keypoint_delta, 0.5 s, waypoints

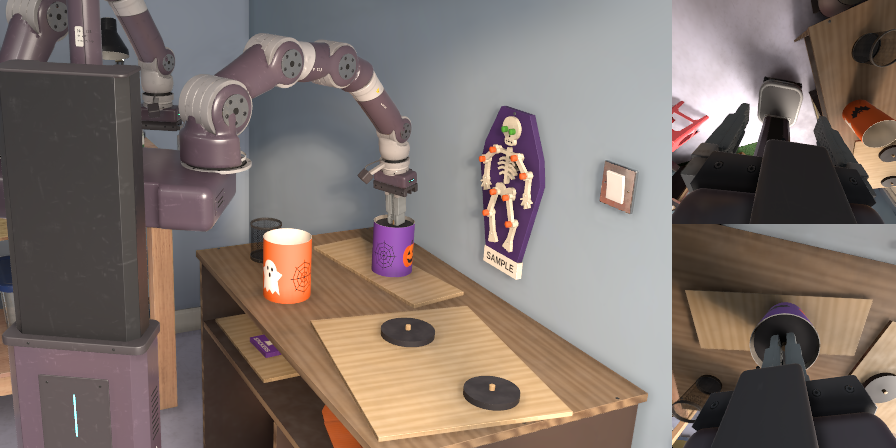R 165 668 1966, 9 99 10, 73 0 -68, 9. L -383 533 1931, 0 100 0, 100 0 -10, 94. Base. Camera 807, 1 33 94, 100 -3 0

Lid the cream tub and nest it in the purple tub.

R500500500483500514515500484 L500500500 B500500500
